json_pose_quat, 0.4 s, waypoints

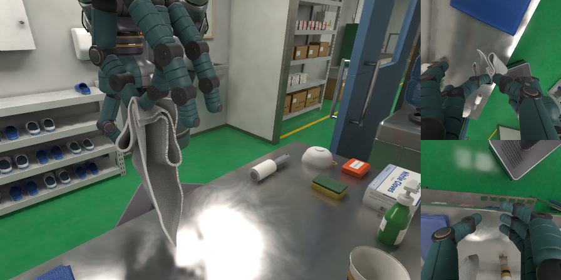R 590 125 205, 0 0 -100, -77 64 0, 49, tips 0 -40 232, 37 38 234, 0 37 234, -37 37 234. L 801 226 391, -1 0 -100, -39 -92 0, 5, tips 0 19 231, 37 -124 232, 0 -14 233, -37 -124 232. Camera 1198 378 493, -91 -7 -42, -8 100 1
{"right": {"position": [0.590, 0.125, 0.205], "rotation": [0.001, -0.424, 0.906, 0.000], "gripper": 0.049, "thumb": [0.000, -0.040, 0.232], "index": [0.037, 0.038, 0.234], "middle": [0.000, 0.037, 0.234], "ring": [-0.037, 0.037, 0.234]}, "left": {"position": [0.801, 0.226, 0.391], "rotation": [0.000, 0.980, -0.200, -0.006], "gripper": 0.005, "thumb": [0.000, 0.019, 0.231], "index": [0.037, -0.124, 0.232], "middle": [0.000, -0.014, 0.233], "ring": [-0.037, -0.124, 0.232]}}

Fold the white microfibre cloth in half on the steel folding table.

{"right": {"position": [0.589, 0.124, 0.206], "rotation": [0.002, -0.427, 0.904, -0.001], "gripper": 0.050, "thumb": [0.000, -0.041, 0.232], "index": [0.037, 0.038, 0.235]}, "left": {"position": [0.780, 0.235, 0.291], "rotation": [0.001, 0.981, -0.195, -0.002], "gripper": 0.000, "thumb": [0.000, 0.014, 0.228], "middle": [0.000, -0.007, 0.230]}}
